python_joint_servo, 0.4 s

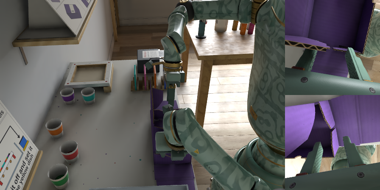R joints 90 36 -92 115 104 -84 104, 441 -72 881, 5 27 -96, -1 -96 -27, 40. L joints 39 29 -25 111 112 -135 5, 457 159 861, 0 -39 -92, -100 1 -1, 52. Torso joints 273. Base. Camera 537 652 1456, 1 -80 -60, -100 2 -4
right.servo_j([1.576, 0.636, -1.603, 2.003, 1.809, -1.459, 1.812])
right.gripper.move(0.040)
left.servo_j([0.682, 0.500, -0.433, 1.944, 1.961, -2.355, 0.084])
left.gripper.move(0.052)
torso.move(0.273)
base.move(0.000, 0.000, 0.000)

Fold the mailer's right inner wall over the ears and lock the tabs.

right.servo_j([1.646, 0.649, -1.685, 1.906, 1.948, -1.627, 1.755])
right.gripper.move(0.060)
left.servo_j([0.667, 0.485, -0.436, 1.925, 1.931, -2.359, 0.071])
left.gripper.move(0.054)
torso.move(0.272)
